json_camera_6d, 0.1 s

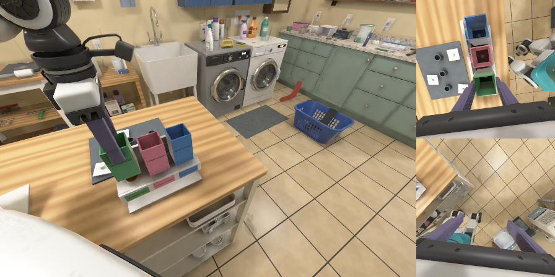R 348 48 160, 0 73 68, 92 27 -28, 128. L -211 22 367, 0 74 68, 48 59 -64, 55. Head 23 43. Camera 468, 0 -73 -68
{"right": {"position": [0.348, 0.048, 0.160], "rotation": [0.388, -0.630, 0.673, 0.922, 0.265, -0.283], "gripper": 0.128}, "left": {"position": [-0.211, 0.022, 0.367], "rotation": [0.876, -0.326, 0.355, 0.482, 0.594, -0.644], "gripper": 0.055}, "head": [0.398, 0.752]}

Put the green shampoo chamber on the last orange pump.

{"right": {"position": [0.348, 0.048, 0.160], "rotation": [0.389, -0.630, 0.673, 0.921, 0.265, -0.284], "gripper": 0.128}, "left": {"position": [-0.211, 0.033, 0.378], "rotation": [0.876, -0.327, 0.354, 0.482, 0.595, -0.644], "gripper": 0.044}, "head": [0.399, 0.752]}
